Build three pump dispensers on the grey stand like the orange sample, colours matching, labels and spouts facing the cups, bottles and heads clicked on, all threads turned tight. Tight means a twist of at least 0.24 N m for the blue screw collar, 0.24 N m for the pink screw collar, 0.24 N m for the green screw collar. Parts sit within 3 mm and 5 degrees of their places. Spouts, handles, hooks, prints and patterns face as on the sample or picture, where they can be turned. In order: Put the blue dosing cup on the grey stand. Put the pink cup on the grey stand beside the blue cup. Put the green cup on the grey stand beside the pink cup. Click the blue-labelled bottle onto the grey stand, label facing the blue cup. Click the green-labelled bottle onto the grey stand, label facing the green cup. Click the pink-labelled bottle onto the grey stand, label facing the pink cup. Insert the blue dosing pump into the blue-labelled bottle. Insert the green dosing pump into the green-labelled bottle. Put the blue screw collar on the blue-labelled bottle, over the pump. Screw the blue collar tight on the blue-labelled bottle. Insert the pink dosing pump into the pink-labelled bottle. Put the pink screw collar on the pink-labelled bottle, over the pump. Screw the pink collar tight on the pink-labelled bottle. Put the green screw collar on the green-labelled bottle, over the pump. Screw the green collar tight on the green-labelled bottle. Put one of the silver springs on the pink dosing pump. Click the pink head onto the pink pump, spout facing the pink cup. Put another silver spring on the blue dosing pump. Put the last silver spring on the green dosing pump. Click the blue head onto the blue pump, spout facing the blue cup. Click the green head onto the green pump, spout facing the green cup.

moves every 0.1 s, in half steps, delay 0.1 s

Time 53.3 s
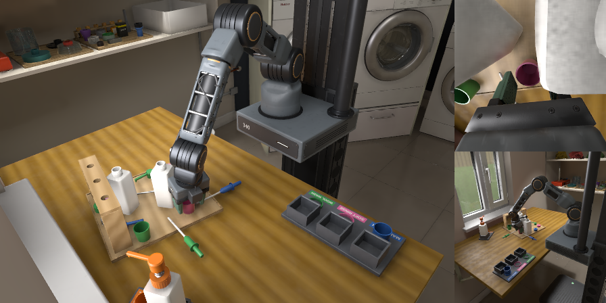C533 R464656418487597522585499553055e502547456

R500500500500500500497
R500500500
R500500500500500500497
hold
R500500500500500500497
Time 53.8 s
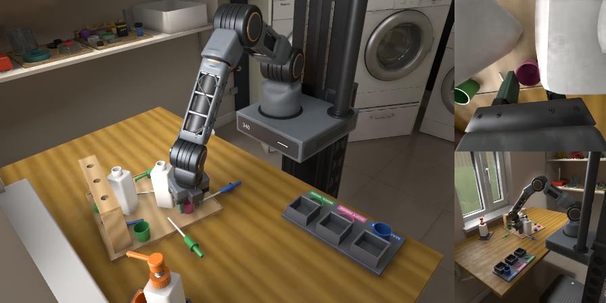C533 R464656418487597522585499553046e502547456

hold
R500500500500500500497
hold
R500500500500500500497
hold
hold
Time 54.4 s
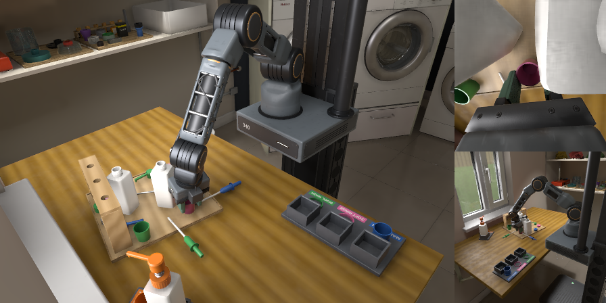C533 R464656417487597522585499553040e502547456

R502482500
R510466499500498500500
R538460496500492498500
R571466492498482496500
R601472485496462494500
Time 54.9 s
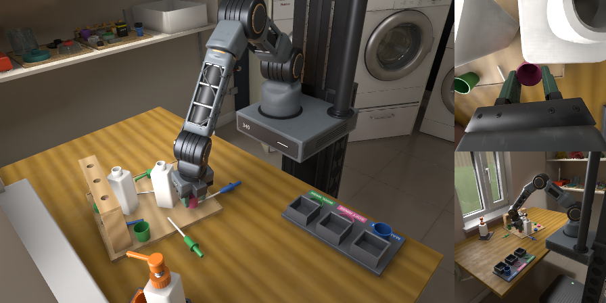C533 R469650417487597522583499556040e505543457

R619478484496446492500
R627482483496436492500
R627482483494432492500
R627480483494430494500
R627480483496430496500
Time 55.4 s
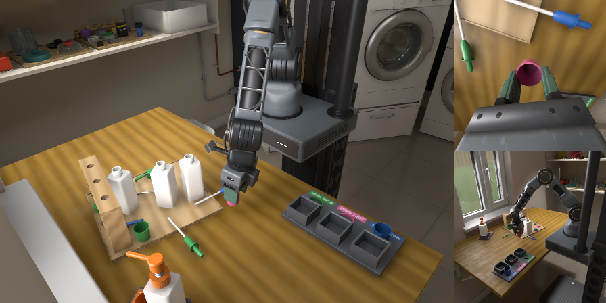C533 R500644413485598510544498590040e521532460

R629482483496430498500
R629482483496430500500
R629482483496430502500
R629480481496430504500
R627480481498432504500
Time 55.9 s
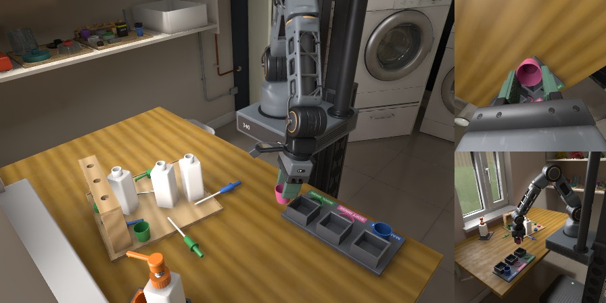C533 R533639409482598496483501599040e538526465

R627484483498432506500
R625494483498438508500
R617506484498446508500
R591528487498464506500
R559546491498480502500
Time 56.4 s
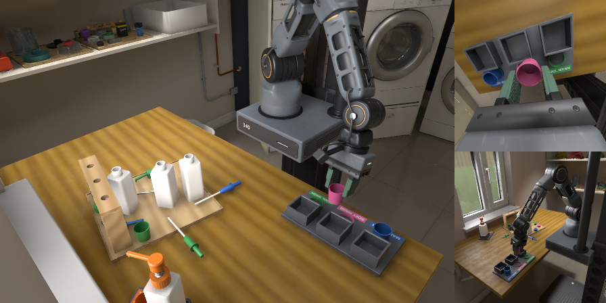C533 R564638405481597484435500576040e553527467

R528556496
R510552499
R502532500
hold
hold
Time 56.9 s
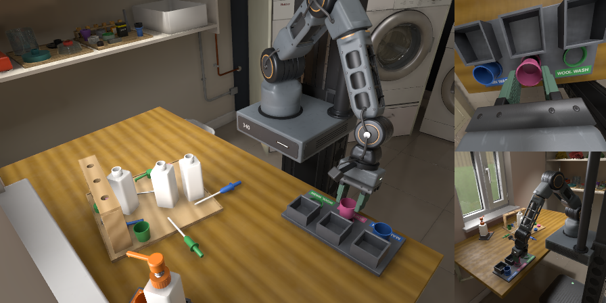C533 R569649404481597483431500572040e559534460

hold
hold
R498514500
R498526500
R498530500
R500520500500500500500
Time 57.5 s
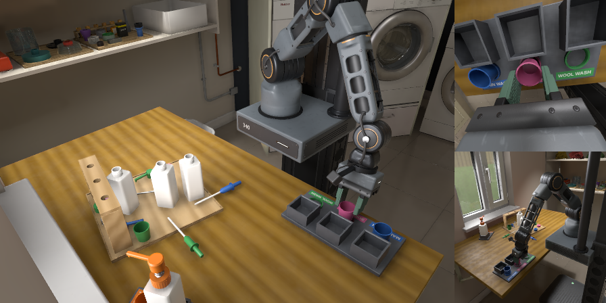C533 R569652404481597483431500572040e559535459

R500510500
hold
hold
hold
R500500500500500500511
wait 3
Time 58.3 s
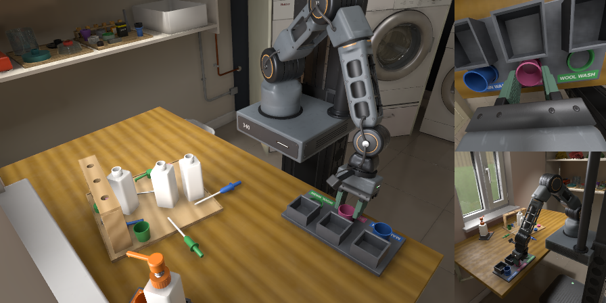C533 R569654404481597483431500572040e560537457

hold
hold
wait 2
R498482500
R492464500
R468458498
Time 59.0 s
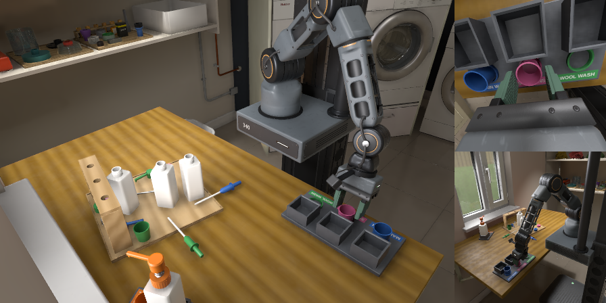C533 R569653404481597483431500572051e560536458

R440468497500502500500
R406482495500506500500
R384494494500508500500
R374502493502510500500
R372504491502512500500
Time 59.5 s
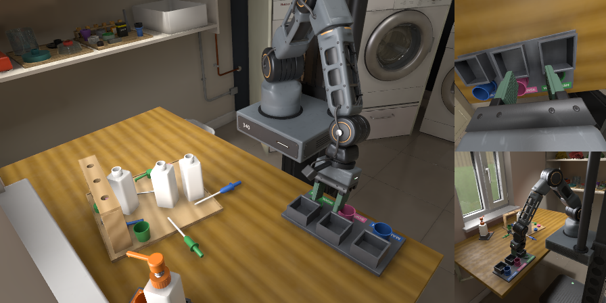C533 R551646403481597483433500575051e549531461

R372504493500514502500
R372504493500512502500
R372504493500512500500
R370504491500512500500
R370502491500512502500
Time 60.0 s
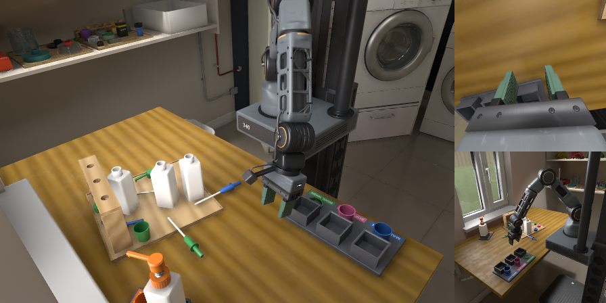C533 R518648401480597486442499581051e533532458

R370502491500512502500
R372504493500514502500
R370504493500514502507
R372504491500512502500
R372502491498512500500
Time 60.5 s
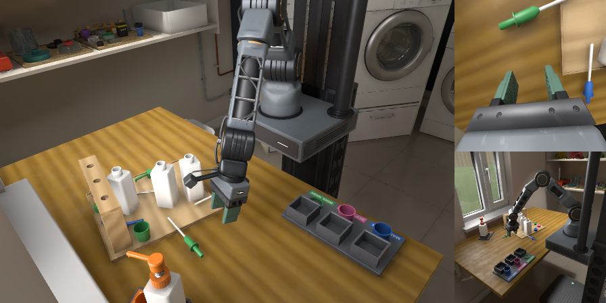C533 R485648399478597489451499587051e517537457

R372504491498512500500
R372504491500512502500
R374504491500510502500
R382502492500508502500
R408502495
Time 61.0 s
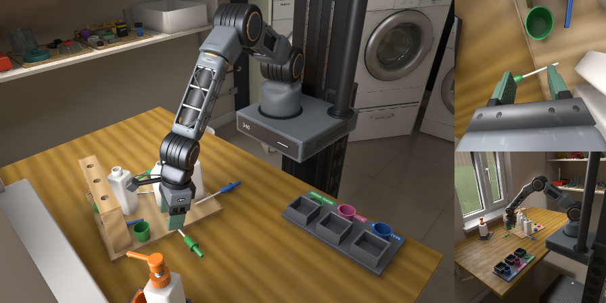C533 R452649396477597490460500592058e501548456

R436502495
R468500496
hold
hold
hold
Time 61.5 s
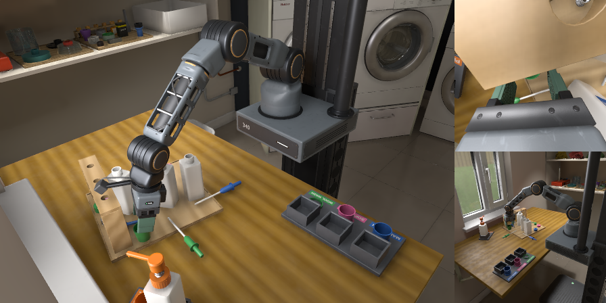C533 R437650396477597491462500593058e494556456

hold
hold
R500514500
R500528500500500500497
R500532500
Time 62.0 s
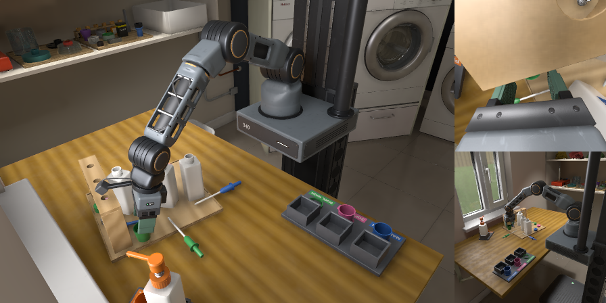C533 R438651396477597491462500592058e494556456

R500526500
R500516500500500500497
hold
R500500500500500500497
hold
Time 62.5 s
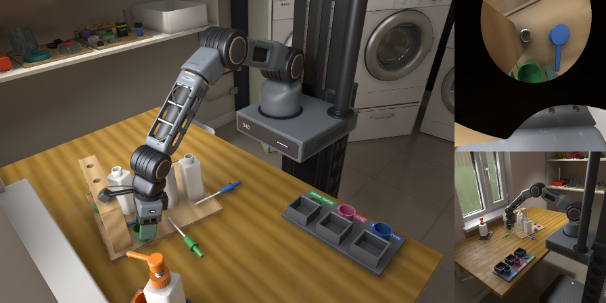C533 R437656395477597491462500592049e493560454

R500500500500500500497
hold
R500500500500500500497
hold
R500500500500500500497
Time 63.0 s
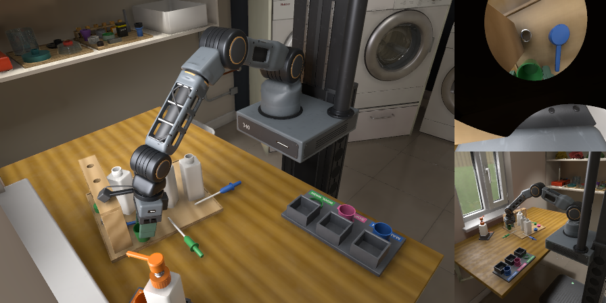C533 R437656395477597491462500592043e493560454

hold
R500500500500500500497
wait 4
R502482500
R506466502
R532460508
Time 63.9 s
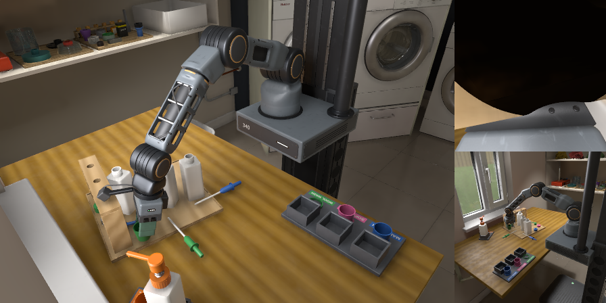C533 R438654395477597491462500592040e493559455

R561470513500498500500
R593478519500494500500
R615484524500492498500
R627484527500488498500
R631484527500486500500
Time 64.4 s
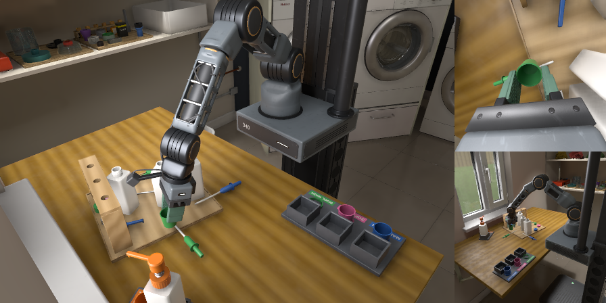C533 R459647400477597489458500591040e503544458

R631486527500486500500
R633486527502486498500
R631486527502486498500
R631486527500486500500
R631486527500484500500
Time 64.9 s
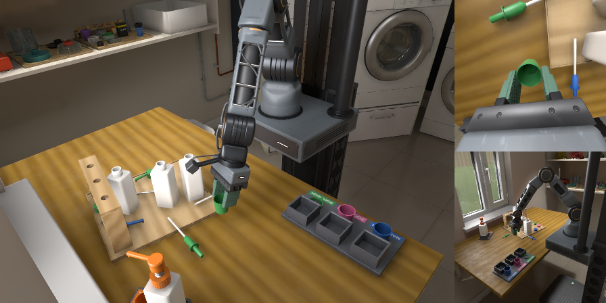C533 R492643407478597487447499585040e520531463

R633484527500484498500
R633484527500486498500
R631486527500486500500
R631486527502486500500
R629488527502486500500
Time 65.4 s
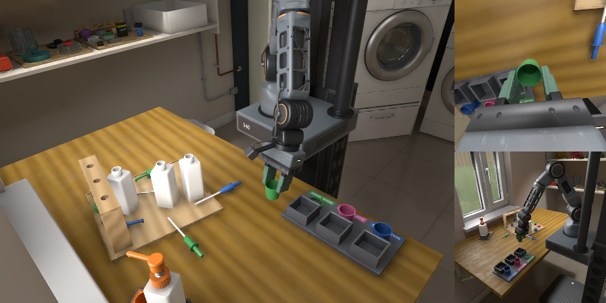C533 R526639415479596484436499577040e536523471

R623492525500490498500
R609500522500494498500
R575520514500496498500
R544540508
R518552501
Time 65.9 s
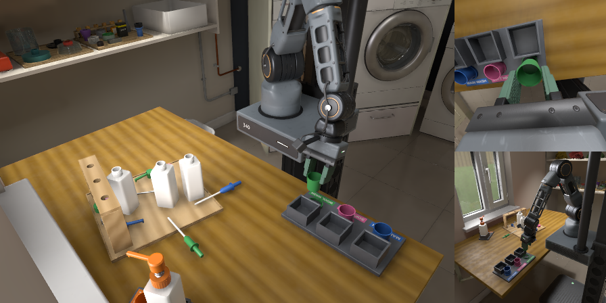C533 R551640421480596483431499572040e548521475

R506552500
R500534500
R500512500
hold
hold
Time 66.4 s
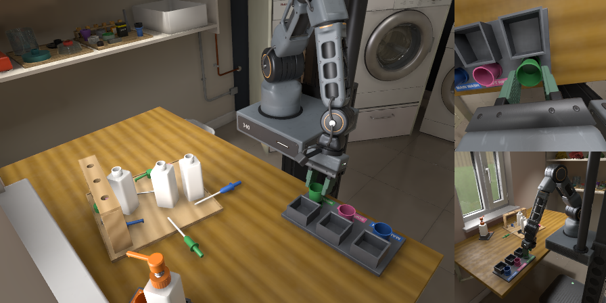C533 R553649421481597483431499572040e551526467

hold
R498514500
R498526500
R500528500
R500520500
R500512500
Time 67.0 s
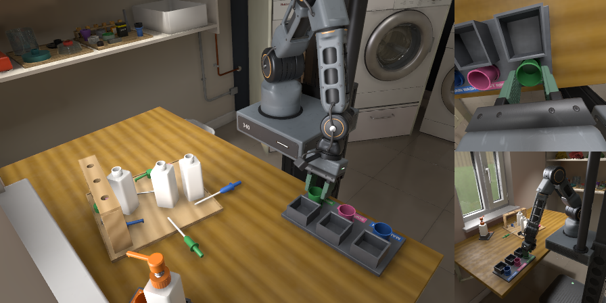C533 R552653420481597483431499572040e552529464

hold
hold
R500500500500500500511
hold
hold
hold
